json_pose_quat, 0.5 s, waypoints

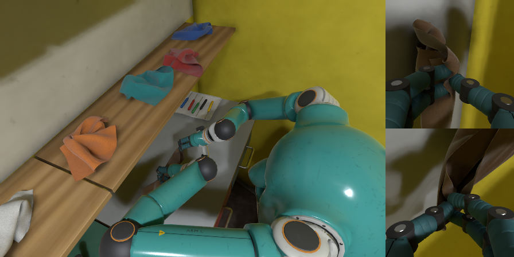R 476 -86 941, 74 1 -68, 47 71 53, 0, tips 0 -4 145, 12 6 147, -12 4 147. L 480 83 944, 74 0 -67, 67 0 74, 0, tips 0 8 144, 12 -6 146, -12 -6 146. Base. Camera 141 428 1659, 34 -61 -71, -91 -42 -7
{"right": {"position": [0.476, -0.086, 0.941], "rotation": [0.369, 0.350, 0.846, 0.158], "gripper": 0.000, "thumb": [0.000, -0.004, 0.145], "index": [0.012, 0.006, 0.147], "middle": [-0.012, 0.004, 0.147]}, "left": {"position": [0.480, 0.083, 0.944], "rotation": [0.289, 0.646, 0.646, 0.288], "gripper": 0.000, "thumb": [0.000, 0.008, 0.144], "index": [0.012, -0.006, 0.146], "middle": [-0.012, -0.006, 0.146]}, "base": [0.000, 0.000, 0.000]}

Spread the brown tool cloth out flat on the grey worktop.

{"right": {"position": [0.420, -0.085, 0.907], "rotation": [0.300, 0.363, 0.872, 0.132], "thumb": [0.000, 0.021, 0.130], "index": [0.012, -0.013, 0.137], "middle": [-0.012, -0.016, 0.136]}, "left": {"position": [0.423, 0.084, 0.910], "rotation": [0.239, 0.665, 0.667, 0.236], "thumb": [0.000, 0.005, 0.143], "index": [0.012, -0.004, 0.145], "middle": [-0.012, -0.004, 0.145]}}
